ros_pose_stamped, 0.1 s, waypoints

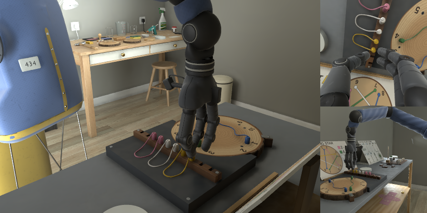R 768 -118 63, -1 4 -100, 15 99 4, 19, tips 0 -22 177, 15 20 178, -15 20 178. Camera 958 -666 397, -43 82 -38, 89 46 -1
pose: {position: {x: 0.7680, y: -0.1177, z: 0.0627}, orientation: {x: -0.073, y: -0.997, z: -0.019, w: 0.006}}
gripper: {position: 0.0191}
thumb: {thumb_x: 0.0000, thumb_y: -0.0217, thumb_z: 0.1769}
index: {index_x: 0.0152, index_y: 0.0198, index_z: 0.1779}
middle: {middle_x: -0.0152, middle_y: 0.0200, middle_z: 0.1779}

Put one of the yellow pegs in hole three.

pose: {position: {x: 0.7666, y: -0.1186, z: 0.0499}, orientation: {x: -0.070, y: -0.997, z: -0.017, w: 0.004}}
gripper: {position: 0.0175}
thumb: {thumb_x: 0.0000, thumb_y: -0.0191, thumb_z: 0.1769}
index: {index_x: 0.0152, index_y: 0.0178, index_z: 0.1779}
middle: {middle_x: -0.0152, middle_y: 0.0181, middle_z: 0.1779}
